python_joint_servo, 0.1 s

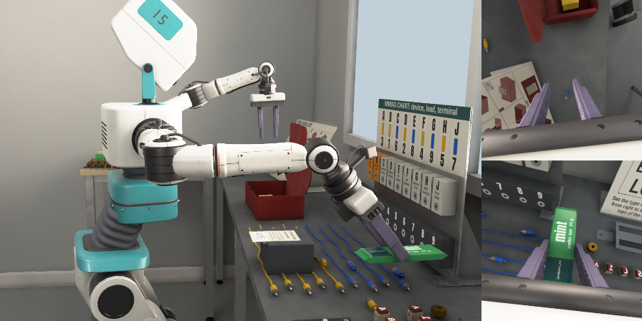R joints 89 102 -86 83 -83 54 -11, 444 -698 105, 63 -12 -77, -18 -98 1, 51. L joints 110 28 -87 55 -85 108 -74, 585 256 233, 6 2 -100, -97 22 -5, 45. Torso joints 312. Base. Camera -187 -1462 444, 35 92 -16, 94 -35 1
right.servo_j([1.552, 1.778, -1.501, 1.441, -1.457, 0.936, -0.194])
right.gripper.move(0.051)
left.servo_j([1.923, 0.490, -1.523, 0.964, -1.480, 1.883, -1.298])
left.gripper.move(0.045)
torso.move(0.312)
base.move(0.000, 0.000, 0.000)

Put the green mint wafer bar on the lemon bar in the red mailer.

right.servo_j([1.592, 1.835, -1.506, 1.609, -1.432, 0.987, -0.228])
right.gripper.move(0.049)
left.servo_j([1.925, 0.489, -1.522, 0.963, -1.480, 1.884, -1.299])
torso.move(0.311)
